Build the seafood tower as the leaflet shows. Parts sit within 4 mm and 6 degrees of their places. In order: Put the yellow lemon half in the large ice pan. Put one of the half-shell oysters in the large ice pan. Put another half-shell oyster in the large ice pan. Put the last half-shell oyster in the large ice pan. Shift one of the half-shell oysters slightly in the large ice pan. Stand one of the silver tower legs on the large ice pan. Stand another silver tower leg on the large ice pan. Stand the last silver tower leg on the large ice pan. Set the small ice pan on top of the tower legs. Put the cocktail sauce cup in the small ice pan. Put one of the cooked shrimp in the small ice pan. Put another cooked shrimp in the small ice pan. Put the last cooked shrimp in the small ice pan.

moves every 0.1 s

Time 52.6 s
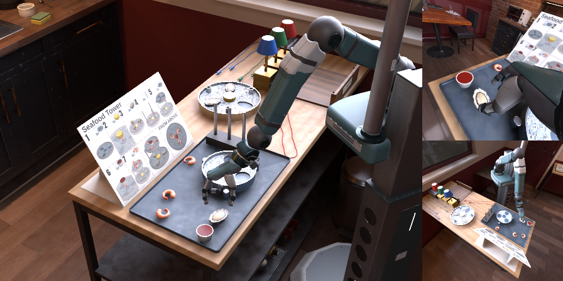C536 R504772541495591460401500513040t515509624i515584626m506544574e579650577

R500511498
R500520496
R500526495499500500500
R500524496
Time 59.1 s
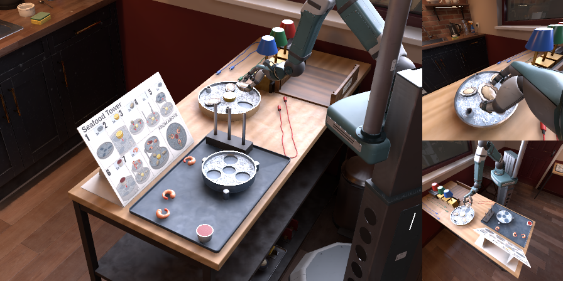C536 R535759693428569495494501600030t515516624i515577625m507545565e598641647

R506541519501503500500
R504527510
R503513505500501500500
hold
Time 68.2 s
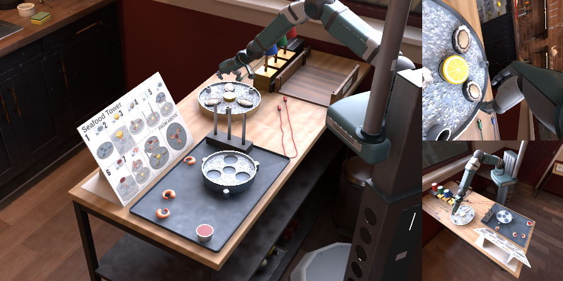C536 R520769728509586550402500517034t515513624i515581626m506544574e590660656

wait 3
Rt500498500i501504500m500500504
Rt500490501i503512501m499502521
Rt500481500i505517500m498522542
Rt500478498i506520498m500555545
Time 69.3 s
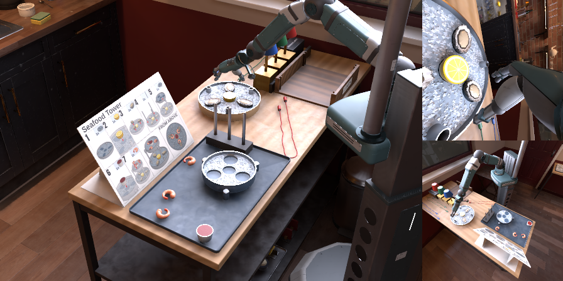C536 R520769728509586550402500517096t515489623i524604625m506601626e590660657

hold
hold
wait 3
R501498495499500500500t500508502i500496501m500495500
R502496488498501501500t500517502i500488501m500488500
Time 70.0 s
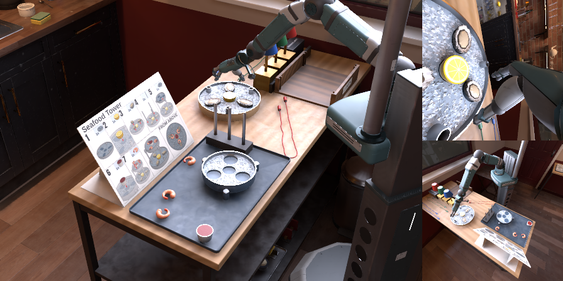C536 R520769728509586550402500518096t515489623i524603625m506606625e590660656

R503492476497501502500t500516501m500488500
R504488466495502502500t500512500m500488500
R505483456493502503500t500510500i500494499m500488500
R506480450492503503500t500513500i500491499m500488500
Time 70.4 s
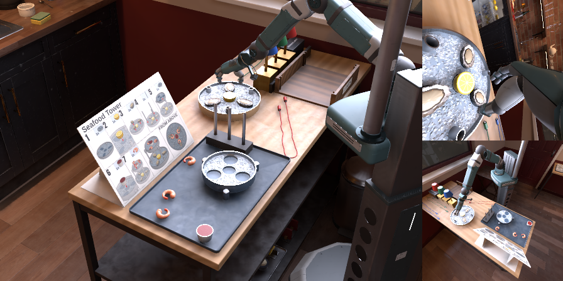C536 R521764715507590544402498520068t515507625i524591626m506590625e591651650

R507478448491503503500t500513500i500491500m500488500
R507477447491503503500t500510500i500489500m500488500
R506477447491502502500t500509500i500488500m500488500
R506477447491502502500t500508500i500488500m500489500
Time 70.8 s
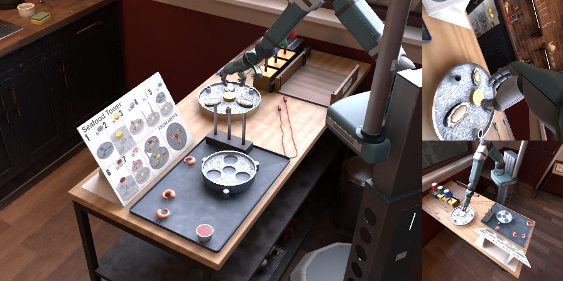C536 R524756693504594533403496524040t515521625i524577626m506574625e595638639

R505477447491502502500t500503500i500494500m500495500
R506477447491501502500t500503500i500494500m500496500
R506478446491501501500t500501500i500498500m500499500
R506480445491501501500t500500499
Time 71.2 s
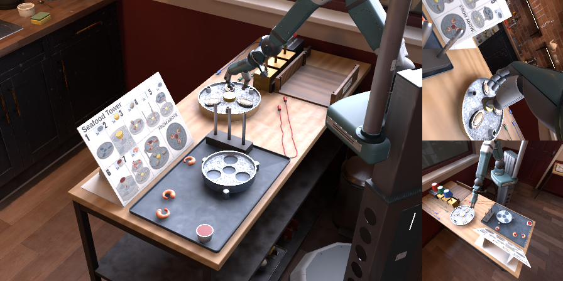C536 R526746671501598522404496526028t515525625i524569626m506568625e602627628

R505482445491500501500t500501500i500499500
R505484443491499500500
R506488443492499500500
R506492443492499500500
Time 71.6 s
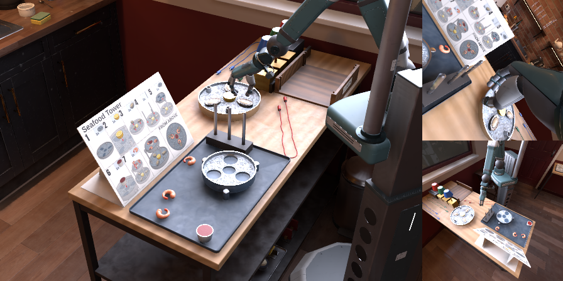C536 R528740648500599510403497526027t515526625i524568626m506568625e609620618

R505496448492499500500
R504499455493498499500
R502501467
R501502478497499500500
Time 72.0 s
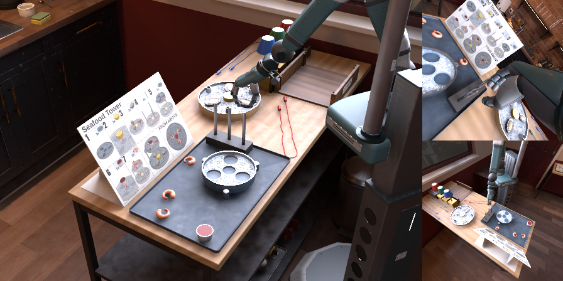C536 R530739630500600502403500524026t515526625i524568626m506568625e612618612

R500501489
hold
R500500499
hold
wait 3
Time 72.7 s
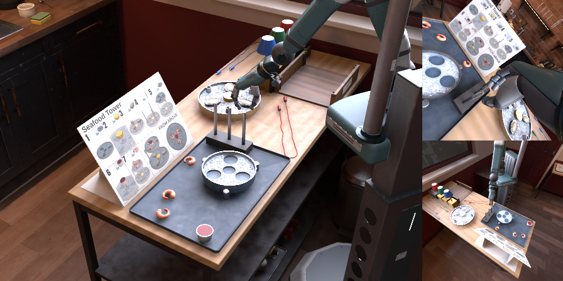C536 R530740627500600500403500524026t515526625i524568626m506568625e612618611

R500505499
R500512498
R499521498500499500500
R499527497
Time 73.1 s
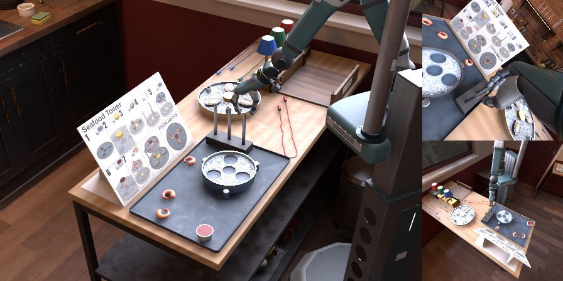C536 R529746627500600500403500523026t515526625i524568626m506568625e608620612

R499524497
R500516498
R500508499
hold
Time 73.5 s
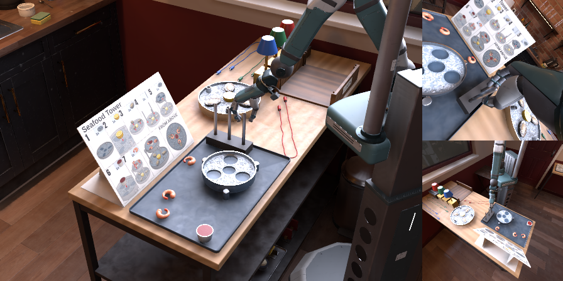C536 R529752626500600500403500523026t515526625i524568626m506568625e602623613

hold
Rt500506500i500494500m500495500
hold
Rt500506500i500494500m500495500
Rt500506500i500494500m500495500
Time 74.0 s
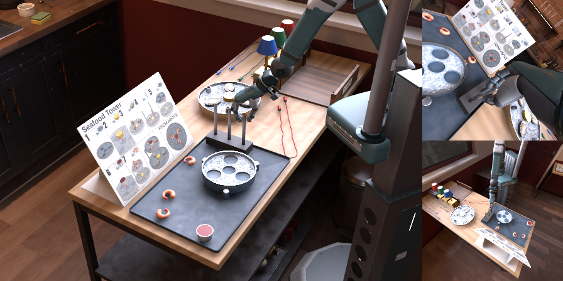C536 R529752626500600500403500523016t515532625i524562626m506563625e602623613

Rt500505500i500494500m500495500
Rt500506500i500493500m500495500
Rt500506500i500493500m500495500
Rt500501499i500498499m500495500
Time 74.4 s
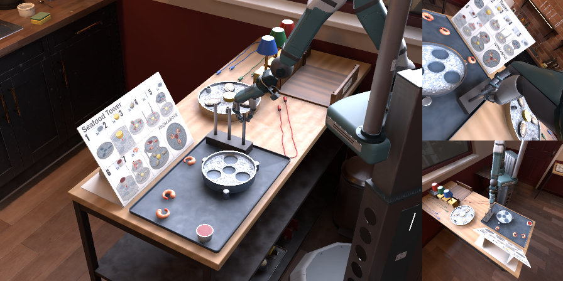C536 R529752626500600500403500523005t515537625i524556627m506557626e602623613

Rm500497500
Rt501508498i499495498m500498499
Rt501511498i499494499
Rt501510498
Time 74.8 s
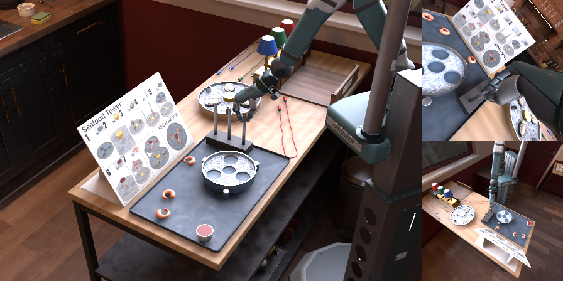C536 R529752626500600500403500523003t515537625i524555626m506556626e602623613

Rt501508498
Rm500497498
hold
R501499500
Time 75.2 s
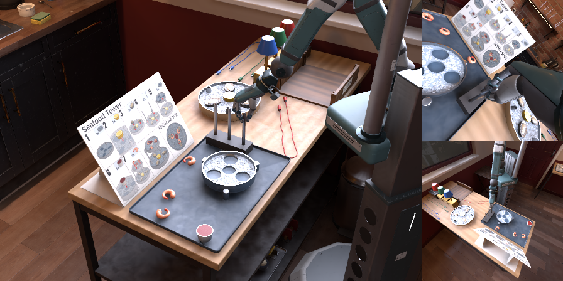C536 R529752626500600500403500523003t515538625i525555626m506557626e602623613

R501497500
R500492500
R500485500
R500478500
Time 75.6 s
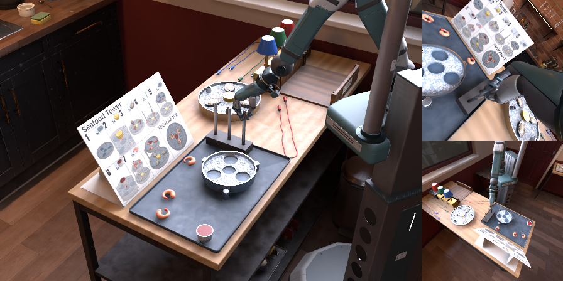C536 R529749626500600500403500523003t515538625i525555626m506557626e605622612

R500475501
R499476503
R496482513500503499500t501508497m500496498
R491488526500506499500t502509497
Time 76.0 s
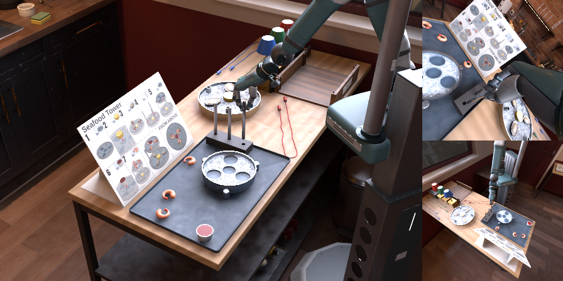C536 R529739628500600500403500524003t515538625i525555626m506557625e612618611

R485490541500508500500i498494498
R482489552500510500500
R480488560500511500500
R479489564500511500500
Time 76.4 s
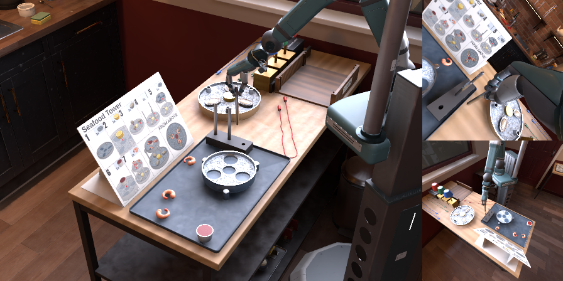C536 R522735647501600499407501537003t515538625i524555626m507557625e609621617

R478491567501510500500
R478492568501510501500
R479494567501509501500
R479495566501509501500
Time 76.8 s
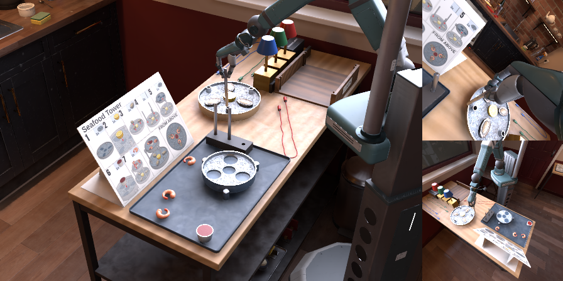C536 R513732674500600500413501550003t515538625i524555626m507557625e602627627

R479497567500508500500
R478499567500508500500
R478501567501507501500
R479503565501506501500
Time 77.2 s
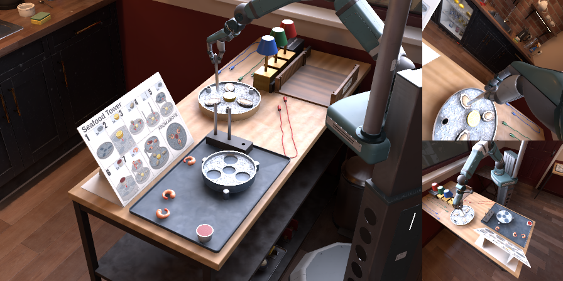C536 R506731697501600499419501558003t515538625i524555626m507557625e594640640

R481505559501505501500
R484506550501505501500
R488508536
R493509523501502500500
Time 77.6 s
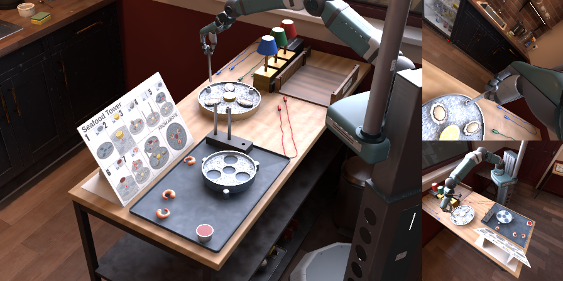C536 R498733721500600499423501564003t515538625i524555626m507557625e588656651

R497511511
R499511504
R500507501
R500503500
